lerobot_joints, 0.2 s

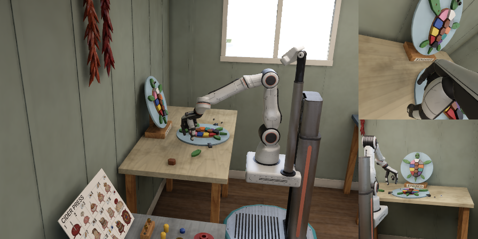R joints -9 -1 119 -59 57 68, 573 -21 83, 0 -2 -100, 67 -74 1, 44, tips 21 21 176, 22 111 178, 9 62 105, -14 57 94, -30 56 84. Torso joints 377. Base. Camera 212 2207 1032, 17 -92 -35, -98 -19 1
{"j1.pos": -9.4, "j2.pos": -1.3, "j3.pos": 119.5, "j4.pos": -58.9, "j5.pos": 56.8, "j6.pos": 68.0, "grip.pos": 32, "thumb_x.pos": 21.4, "thumb_y.pos": 21.2, "thumb_z.pos": 176.2, "index_x.pos": 21.6, "index_y.pos": 111.3, "index_z.pos": 177.8, "middle_x.pos": 9.0, "middle_y.pos": 61.5, "middle_z.pos": 105.3, "ring_x.pos": -14.2, "ring_y.pos": 57.5, "ring_z.pos": 93.6, "little_x.pos": -30.2, "little_y.pos": 55.8, "little_z.pos": 84.4, "t1.pos": 376.7, "forward.pos": 0.0, "left.pos": 0.0, "turn_left.pos": 0.0}

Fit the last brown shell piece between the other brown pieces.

{"j1.pos": -15.7, "j2.pos": 0.8, "j3.pos": 116.9, "j4.pos": -57.8, "j5.pos": 57.5, "j6.pos": 67.8, "grip.pos": 33, "thumb_x.pos": 21.4, "thumb_y.pos": 22.0, "thumb_z.pos": 176.2, "index_x.pos": 21.6, "index_y.pos": 111.0, "index_z.pos": 177.7, "middle_x.pos": 8.3, "middle_y.pos": 61.9, "middle_z.pos": 104.6, "ring_x.pos": -14.3, "ring_y.pos": 57.5, "ring_z.pos": 93.2, "little_x.pos": -29.8, "little_y.pos": 55.9, "little_z.pos": 83.8, "t1.pos": 376.7, "forward.pos": 0.0, "left.pos": -0.1, "turn_left.pos": 0.0}
